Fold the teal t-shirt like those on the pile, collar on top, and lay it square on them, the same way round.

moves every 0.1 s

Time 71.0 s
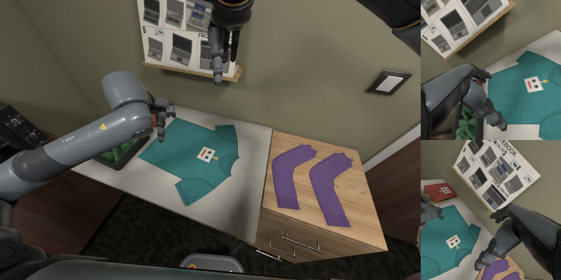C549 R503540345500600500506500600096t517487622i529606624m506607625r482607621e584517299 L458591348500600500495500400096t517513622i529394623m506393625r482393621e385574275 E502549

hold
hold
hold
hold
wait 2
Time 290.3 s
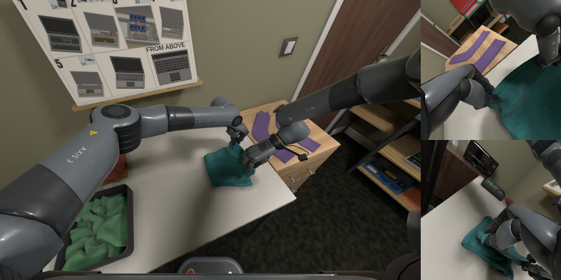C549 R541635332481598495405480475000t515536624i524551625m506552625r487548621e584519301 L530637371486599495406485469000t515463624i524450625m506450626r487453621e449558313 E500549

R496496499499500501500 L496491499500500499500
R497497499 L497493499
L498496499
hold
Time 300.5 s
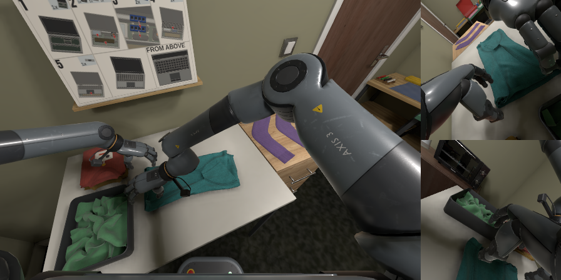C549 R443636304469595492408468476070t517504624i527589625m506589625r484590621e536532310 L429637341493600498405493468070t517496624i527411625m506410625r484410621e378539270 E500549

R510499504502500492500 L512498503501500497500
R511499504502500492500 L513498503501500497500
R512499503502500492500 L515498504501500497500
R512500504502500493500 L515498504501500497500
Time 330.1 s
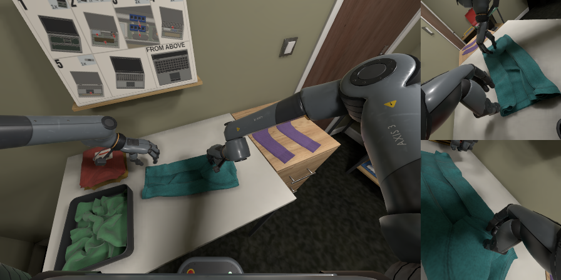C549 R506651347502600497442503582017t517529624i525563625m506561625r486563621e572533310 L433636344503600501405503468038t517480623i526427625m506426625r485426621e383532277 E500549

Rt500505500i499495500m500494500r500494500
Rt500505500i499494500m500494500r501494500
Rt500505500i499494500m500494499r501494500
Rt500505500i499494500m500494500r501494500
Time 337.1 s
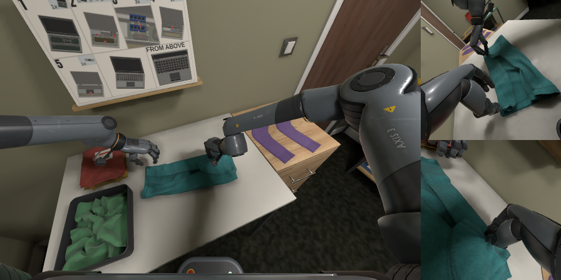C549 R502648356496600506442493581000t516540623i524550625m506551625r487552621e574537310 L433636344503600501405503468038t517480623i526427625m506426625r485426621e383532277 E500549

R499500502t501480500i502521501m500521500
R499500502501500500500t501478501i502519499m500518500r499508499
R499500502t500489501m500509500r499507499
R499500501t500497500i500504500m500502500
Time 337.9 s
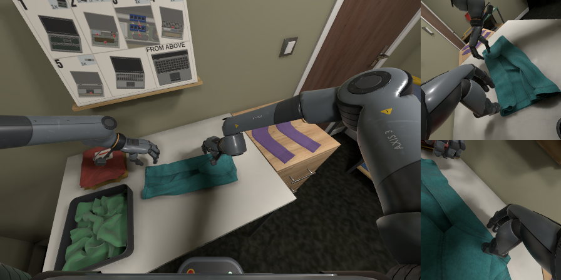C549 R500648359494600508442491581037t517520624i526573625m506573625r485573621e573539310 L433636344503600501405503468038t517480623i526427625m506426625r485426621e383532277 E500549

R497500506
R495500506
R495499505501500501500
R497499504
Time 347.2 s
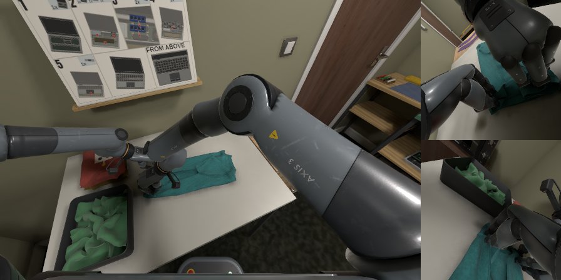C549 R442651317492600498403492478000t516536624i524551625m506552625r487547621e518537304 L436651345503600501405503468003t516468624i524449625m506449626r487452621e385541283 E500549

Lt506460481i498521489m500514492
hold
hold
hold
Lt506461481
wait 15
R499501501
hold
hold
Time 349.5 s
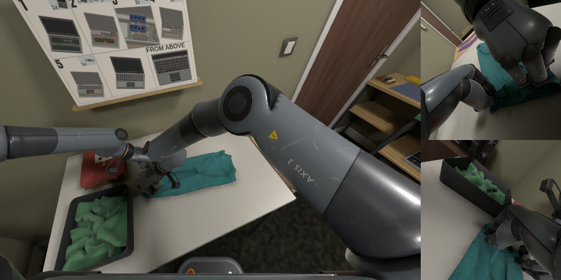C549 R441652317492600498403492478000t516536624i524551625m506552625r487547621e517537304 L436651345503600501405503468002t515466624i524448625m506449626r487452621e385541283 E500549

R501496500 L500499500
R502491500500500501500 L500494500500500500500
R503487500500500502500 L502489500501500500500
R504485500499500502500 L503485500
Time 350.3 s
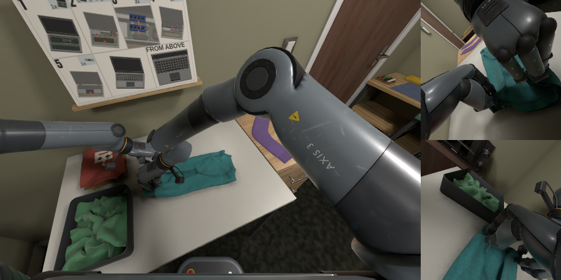C549 R444641316487599497403487478000t516537624i524551625m506552626r487547621e524528305 L438641345502600503405503468001t515466624i524448625m506449626r487452621e384534280 E500549

R509483500499500502500 L508483501501500500500
R511483500 L510483501502500500500
R513484501500499501500 L512484501502500501500
R514485502500499501500e510485499 L513485502502500501500
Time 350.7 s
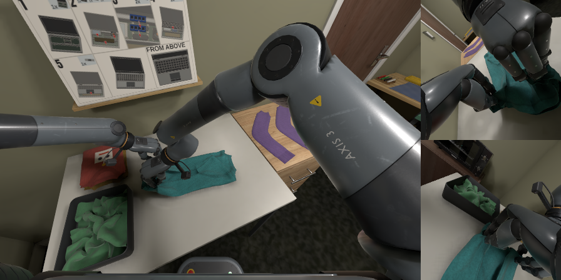C549 R449633317484599497404484478000t516537624i524551625m506552626r487547621e530522306 L442633346501600506405503468001t515466624i524448625m506449626r487452621e384529279 E500549

R515487502 L513486502502500501500
R515488502 L513487503502500500500
R514489502499499501500e509488498 L514489502502500500500
R514490502 L513490502
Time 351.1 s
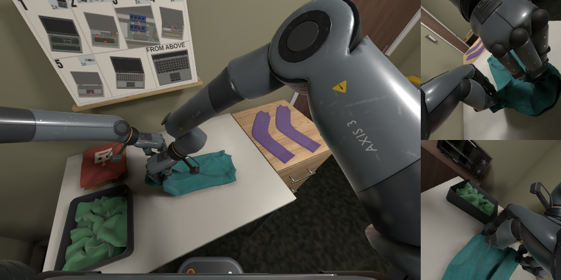C549 R456628317483598496404483477000t516537624i524551625m506552626r487547621e534516305 L448628347500600509405503468001t515466624i524448625m506449626r487452621e386525280 E500549

R512492502 L512492502501501501500
R510494501 L510494502
R506496501 L506496501501500500500
hold
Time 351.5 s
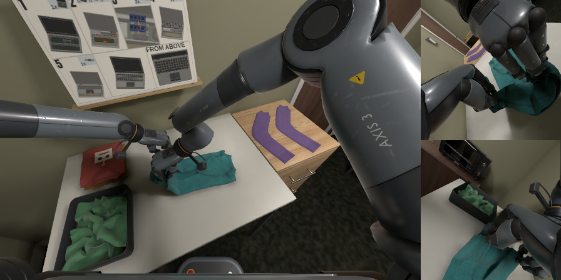C549 R460625318483598496404482477000t516537624i524551625m506552626r487547621e537513304 L452625348500599511405503468001t515466624i524448625m506449626r487452621e388523281 E500549

R500500499
hold
R500500500
hold
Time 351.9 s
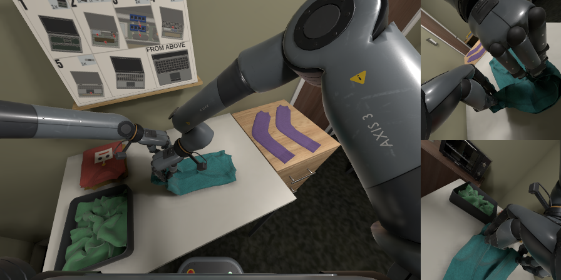C549 R460625318483598496404482477000t516537624i524551625m506552626r487547621e537513304 L452625348500599511405503468001t515466624i524448625m506449626r487452621e388523281 E500549

R503498501 L503498500
R507495502 L507495501
R511493503 L511492502501500501500
R513492503 L513491503502500501500
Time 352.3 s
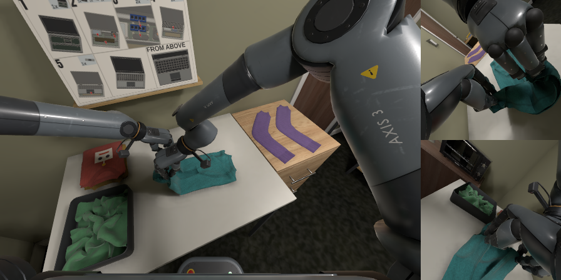C549 R463623319483598496404482477000t516537624i524551625m506552626r487547621e540511304 L456623348499599512405503468001t515466624i524448625m506449626r487452621e390521282 E500549

R515492503500499499500 L514492503e512486508
R515492504 L515492503501500500500e515485510
R515493504 L515493503502500501500e516485510
R516494504500500499500 L516494503e518485510
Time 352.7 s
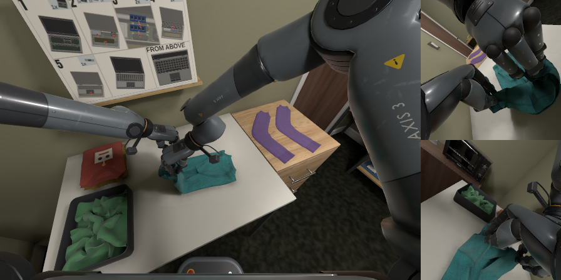C549 R470620321484599496404483476000t516537624i524551625m506552626r487547621e543507303 L462620349498599514405503468001t515466624i524448625m506449626r487452621e396515286 E500549

R518494504 L517494503502500500500
R519495504501499499500 L518495504
R519497505 L519497504502500501500
R519498505500499499500 L518498505
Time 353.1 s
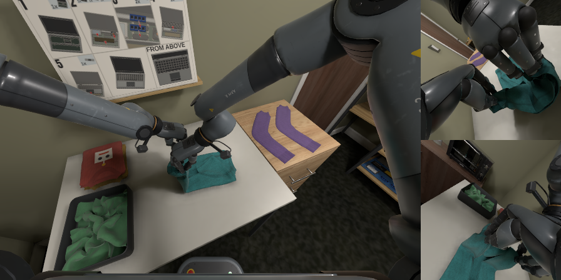C549 R478618323485599497404485475000t516537624i524551625m506552626r487547621e548504302 L470618351498599517405503469001t515466624i524448625m506449626r487452621e407507291 E500549

R519500505500500498500 L518499506
R519502505 L519502505
R520504505500500498500 L520505504499500500500
R521506505500500498500 L521506505499500499500
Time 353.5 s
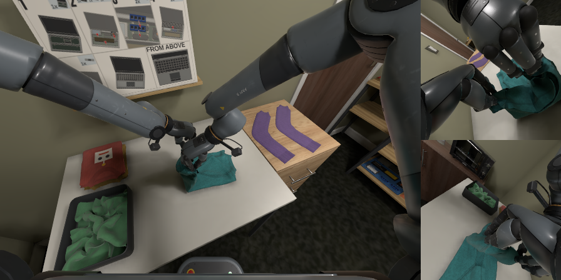C549 R487619325488599497404487475000t516537624i524551625m506552626r487547621e552504302 L479619353498599516405503468001t515466624i524448625m506449626r487452621e418504296 E500549

R521508505 L521508505498500499500
R521509505501500498500 L520510506
R520511505 L519511505499500499500
R519511505500500498500 L519511505499500499500
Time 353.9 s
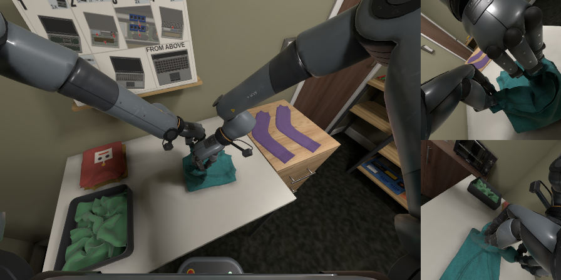C549 R495623327490599498404489475000t516537624i524551625m506552626r487547621e555505302 L487624356499599514405503468001t515466624i524448625m506449626r487452621e426507301 E500549

R518512505500500498500 L517511504498500499500
R517512504501500498500 L516511504498500499500
R515513504501500498500 L514513504498500500500
R514515504 L515514504498500499500
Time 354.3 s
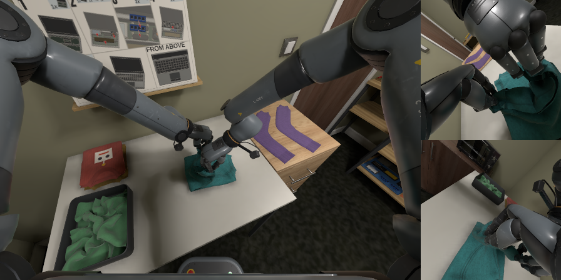C549 R503629329492600498404492475000t516537624i524551625m506552626r487547621e558508304 L494629357500599510405503468001t515466624i524448625m506449626r487452621e431512306 E500549

R514516504500500498500 L514515504498500499500
R513516503501500498500 L513516504498500499500
R512515503501500498500 L512516504498500499500
R511515503 L511515503
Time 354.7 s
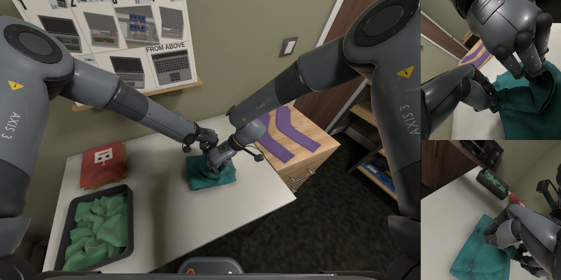C549 R508636330495600499403495475000t516537624i524551625m506552626r487547621e559513306 L500636359501600507405503468001t515466624i524448625m506449626r487452621e433521309 E500549

R510514503501500498500 L510514502498500499500
R511514502501500498500 L510514502
R510513502501500498500 L509512503498500499500
R508513502500500498500 L509512503498501499500
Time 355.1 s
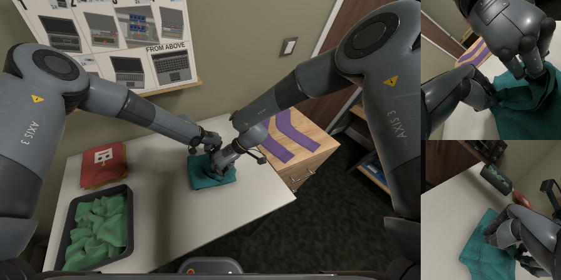C549 R513642331498600500403498475000t516537624i524551625m506552626r487547621e560517308 L504642360502600503405503468001t515466624i524448625m506449626r487452621e433530312 E500549

R507512502 L508512503498500499500
R507511502501500499500 L507511502498500499500
R506508502501500499500 L506508501
R503504501
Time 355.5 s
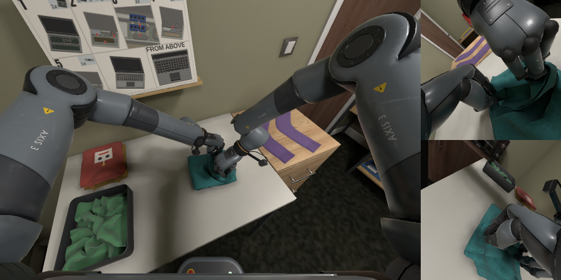C549 R515646332499600500403499475000t516537624i524551625m506552626r487547621e560520309 L507646361503600501405503468001t515466624i524448625m506449626r487452621e432538312 E500549

hold
R500500499
L500500500
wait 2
R501499500
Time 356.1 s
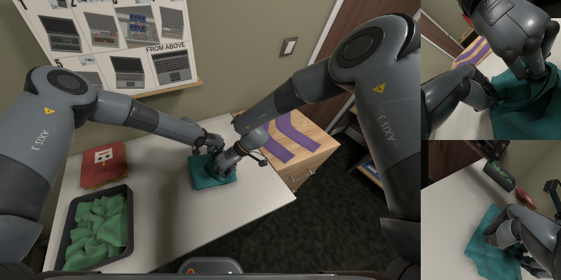C549 R516646332499600500403499475000t516537624i524551625m506552626r487547621e560520309 L507646361503600501405503468001t515466624i524448625m506449626r487452621e432538313 E500549

hold
hold
hold
R501500500500500499500t505536483i498479490m500489494r500502500 L501501500500500499500t506465484i498519491m500513493r500499500
R502501500t503519492i500496498m500500497r499508500 L502501501500500498500t503481493i500506497m500501497r499492501
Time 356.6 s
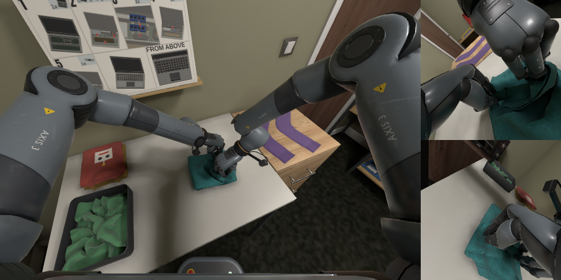C549 R516646332499600500403499475000t516537624i524551625m506552626r487547621e560520309 L507646361503600501405503468001t515466624i524448625m506448626r487452621e432539313 E500549

R502501500500500498500t501496499i501512500m500512500r498518501 L502501501500500498500t502502499i501486501m500488500r498482501
R502501500t501485500i502519500m500516500r498521501 L502501501501500498500t501512500i502483501m500479501r498479500
R503501500501500498500t501482500i502519499m500515500r499513500 L503500501501500498500t501515500i502481499m500483498r499484500
R504501500501500498500t500487500i501512499r499508499 L504500501501500498500t501514500i501490499m500491498r499492499
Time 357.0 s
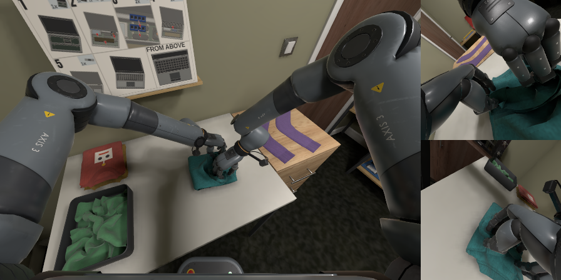C549 R517646332502600501403502475025t517526624i525567625m506568625r486568622e559520309 L508646361506600502405507468026t517474623i525432626m506430626r485431622e430541312 E500549

R504500500t500496500i500504500 L504501501501500498500t501509499i500496499
R504500501500500498500m500501500 L504501501500500498500t501506500m500501500
R504501501 L504501501500500498500i500501500m500501500
R504501501501500498500 L504500502501500497500t500501500
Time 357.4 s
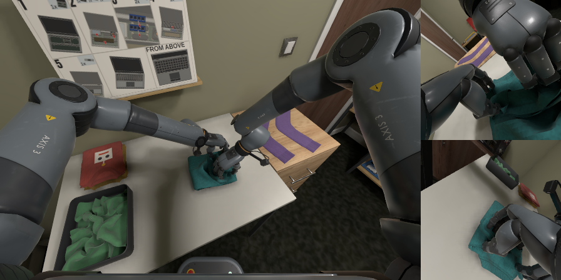C549 R519647332505600501403505475033t517522624i526571625m506571625r485571621e558519309 L510647362509600503406510468038t517483623i526428625m506429625r485428621e429544312 E500549

R505501501 L505501501t500499500
R506500501500500499500 L505501502501500499500t500498500
R508501502500500499500 L507500502501500499500t500497501
R508501502501500499500 L509500502t500496501e505501501
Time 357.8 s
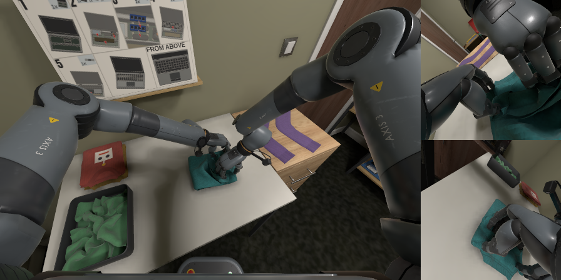C549 R522647333506600502403507475033t517522624i526571625m506571625r485571621e559519309 L512647363512599504406512469037t517482623i526429625m506429625r485428621e430546313 E500549

R509501502500500499500 L509501503500500499500t500493499i500504499m500502499r500505500e506504501
R509500502500500499500 L509501503500500498500t501484497i499509498m500506499r501507500e506505501
R510500503500500498500 L510501503t500498500i500499500m500499500r500499500e507505501
R510501502 L510501503501500499500m500498501e506506501
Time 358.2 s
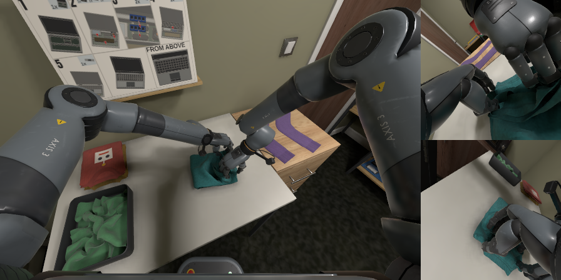C549 R526648334508600502404509475033t517522624i526571625m506571625r485571621e560519308 L517647364513599504406514469022t518471622i525434623m506432624r486433621e433548313 E500549

R510500502501500499500 L510500503501500499500t499507502e504505500
R510500502 L510500503t499505501e507505501
R510500503500500499500 L510500503500500499500
R510501502500500499500 L509501503
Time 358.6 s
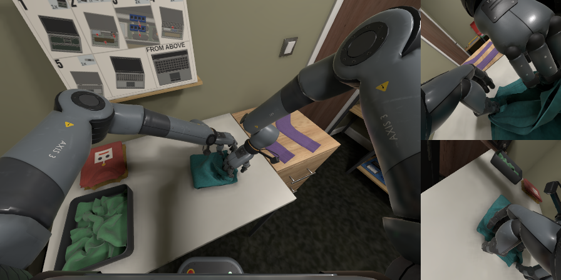C549 R530647335510600503404510475033t517522624i526571625m506571625r485571621e561519308 L521647365515599504406515469034t516479624i526429624m506429625r485429621e435550313 E500549

R508500502 L508500503501500499500
R507500502500500499500 L507500502
R507498502 L507497502501500499500t500499500
R507495501e507497498 L506495502500500499500t500498499
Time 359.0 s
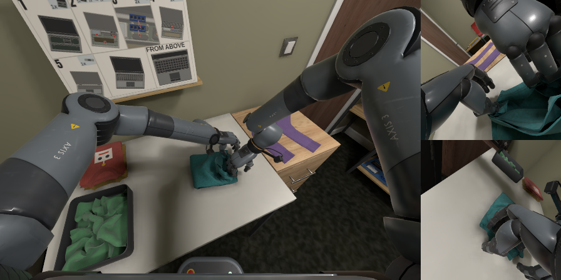C549 R534647336511599503404511475033t517522624i526571625m506571625r485571621e562518308 L524647366516599505406517469034t516480624i526429624m506429625r485429621e438551313 E500549

R506491501e509493496 L505492502
R505489500500501500500e507492496 L505490502
R503489499500503501500e507491495 L503489501500501501500
R501489499500505502500e509492495 L500490500500502502500
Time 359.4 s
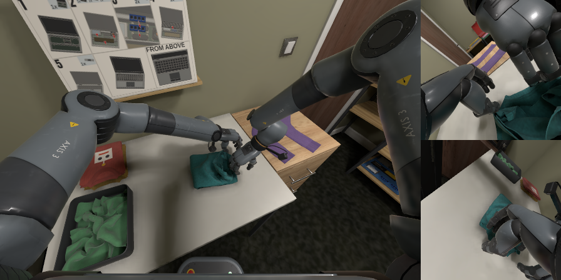C549 R536643336510599503403511477033t517522624i526571625m506571625r485571621e566515306 L526643367516599505406516469032t517478623i526429624m506429625r485429621e438550314 E500549

R500489498500507503500e511493495 L499489501499502502500
R500489498499507503500e512492494 L498488501499502502500
R500489497499507503500 L497489501499502502500
R499488496500507503500 L496489500499503502500
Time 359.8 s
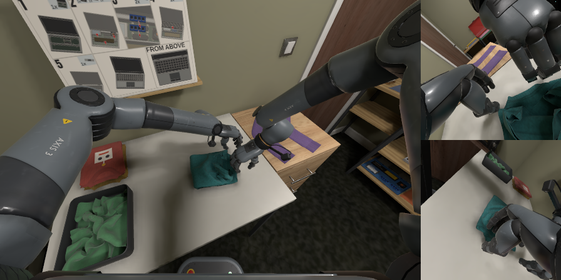C549 R535638335506600501401506487033t517522624i526571625m506571625r485571621e571512303 L525638368513599504405513472032t516478623i526429624m506429625r485429621e437548313 E500549

R499488495500507503500 L495489499499503502500
R498489495499506502500 L494489499500502502500
R499494497499504501500 L496492500
R499498499
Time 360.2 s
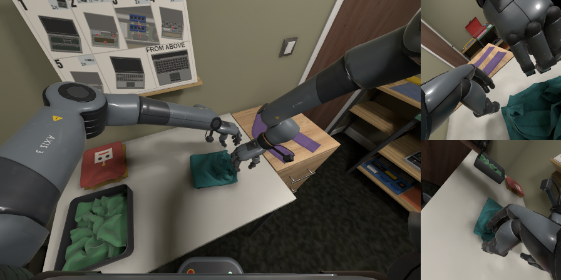C549 R535634333503600500400503496033t517522624i526571625m506571625r485571621e574508301 L523634367510599503404511475032t516478623i526429624m506429625r485429621e434545313 E500549

hold
hold
hold
hold
hold
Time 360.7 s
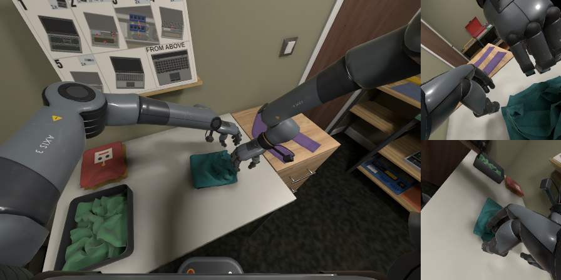C549 R535634333503600500400503496033t517522624i526571625m506571625r485571621e574508301 L523634367510599503404511475032t516478623i526429624m506429625r485429621e434545313 E500549

hold
R502499499500503501500t500498500i500502500m500502500r500503500 L496499499500500501500t500498500i500502500m500504499r500503500
R504498498500507502500t500496500i500504500m500504500r500504500 L492498498t500496500i500504500m500505499r500505500
R505497497501509502500e518499492 L490497497m500505500
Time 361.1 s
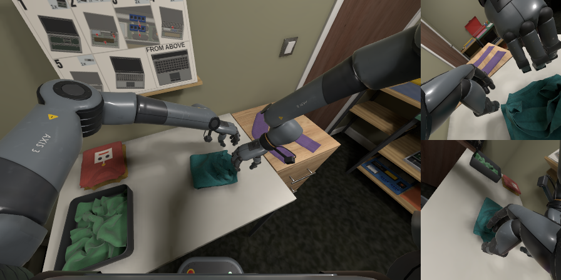C549 R535634333502600500400502501036t517521624i526573625m506573625r485573621e576508300 L522634367509600503404510475028t517476623i526431624m506432624r485431621e433544313 E500549

R505497496501509502500m500502500 L490498495t500496500i500504500m500504500r500505500
R505497496500509502500 L488498495t500497500i500504500m500504500r500505500
R506497497500510502500 L487498495499500501500t500497500i500504500m500505500r500505500
R505498497500510503500 L486498495t500497500i500504500m500504500r500505500e492491498
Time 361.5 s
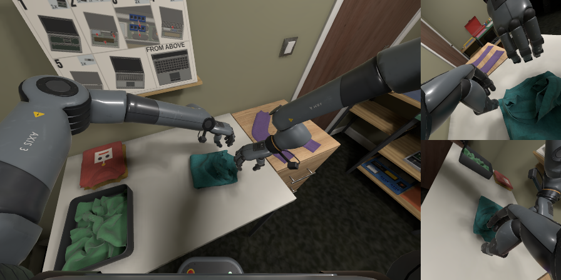C549 R538632331498600501401498517041t517518624i526575625m506575625r485575621e583507296 L516633365509600502404509475018t517472623i525436624m506438624r486438621e429542312 E500549

R505498496501510503500 L487498494t500497500i500504500m500504500r500505500
R506497496501511502500 L486498494t500496500i500504500m500505500r500505500
R506497496500511502500 L486498493500500501500t500496500i500504500r500505500
R504497496500511503500 L486498493t500496500i500504500m500505500r500505500
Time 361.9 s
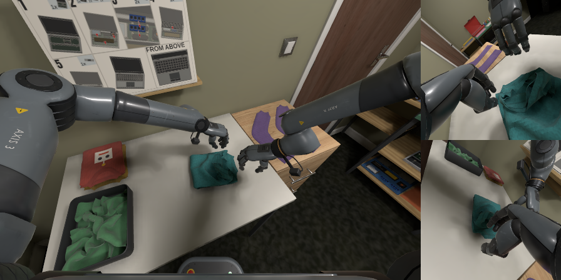C549 R540631330495600502406494533041t517518624i526575625m506575625r485575621e590507292 L510632362508600502404508475009t517467623i525441625m506444624r487444621e424538311 E500549

R505498497501512503500 L486499493499500501500t500496500i500504500m500505500r500505500
R505498497501512503500 L486499493t500496500i500505500m500505500
R505498497500512502500 L486499493t500496500i500505500m500503500
R505498497500513502500 L487499493t500496500i500505500r500501500
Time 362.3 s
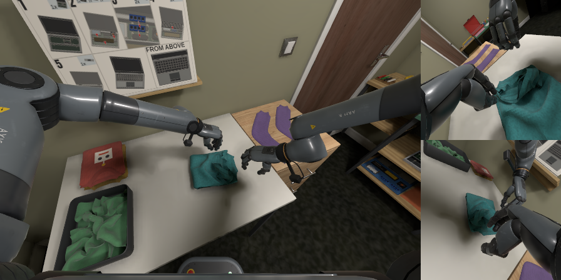C549 R541630329492600504412491547041t517518624i526575625m506575625r485575621e598509286 L504632360507600502404507475000t517463623i524446625m506449625r487448621e419536309 E500549

R504498496501514501500 L487500492t500496500
R503498496502514501500 L488501492t500496500
R503498497502514501500 L489501491t501496499i500503499m500501500
R504499497501514502500 L489501490t502485494i499510496m500504498
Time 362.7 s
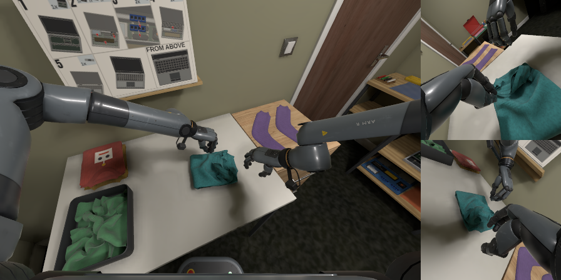C549 R543630327492599508426488567041t517518624i526575625m506575625r485575621e608514278 L498632356507600502404508475000t517460623i524448625m506449625r487448621e415534307 E500549

R503499497501514502500 L490502489500500499500t502481492i499512495m500506497
R503499497501514501500e524526475 L491502489t501491496i499507497m500503498e494493496
R503498497501513501500 L491502488t501499500i500502499m500500499
R504498497501513501500 L492502489t501500500m500499500
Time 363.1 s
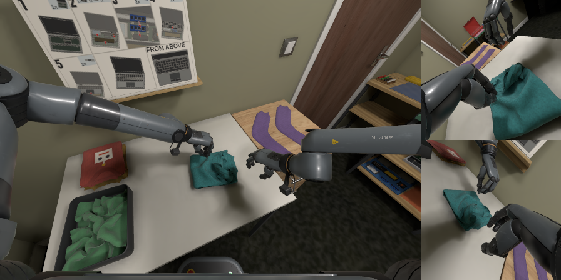C549 R544629326492599511440486579041t517518624i526575625m506575625r485575621e618524268 L495633351508600502404509475000t516458623i524449625m506450624r487448621e412531305 E500549

R504499498501513501500 L493503489500500499500m500500501
R502499498501513501500 L493503489m500501500
R501499498501512501500 L493503490
R501499499501511501500 L495503491
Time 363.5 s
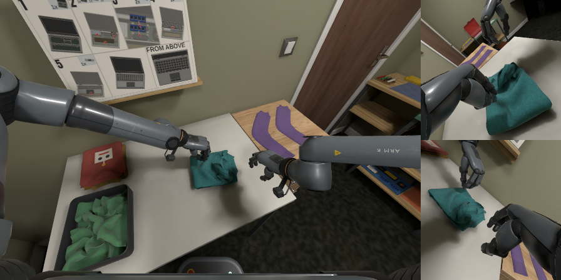C549 R546629326493599514457484589041t517518624i526575625m506575625r485575621e621529264 L492634347509600502404510475000t516460623i524448625m506450624r487448621e410529303 E500549

R502499499501511501500 L496503491
R502499498501510500500 L496503492
R501499498501509500500 L497502493500500499500
R500500499 L498501496
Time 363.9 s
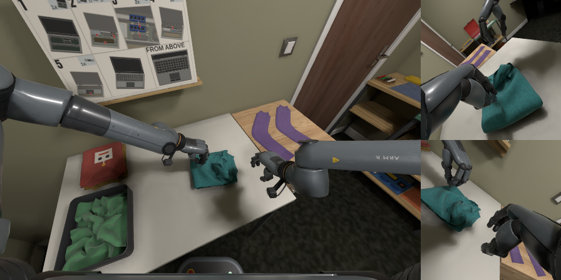C549 R546628325494598516472483594041t517518624i526575625m506575625r485575621e621530264 L490635343510599502404511475000t516460623i524448625m506450624r487448621e410527303 E500549

L498501498500500500500
R500500500500500500500
hold
hold
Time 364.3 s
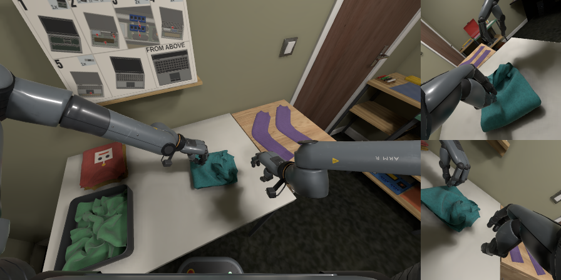C549 R546628325494598517472483594041t517518624i526575625m506575625r485575621e621530264 L490635343510599502404510475000t516460623i524448625m506450624r487448621e410527303 E500549

hold
L501505499
L502511498500500499500
L503513498
